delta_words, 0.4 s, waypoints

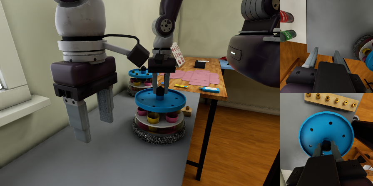R 77 199 518, 1 100 0, 100 -1 -4, 31. L -85 159 231, 0 100 0, 43 0 90, 55. Base. Camera 370, 0 38 93, 100 1 0

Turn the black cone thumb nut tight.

R up 1 away 1 cw 18 close 5 L right 0 B500500500
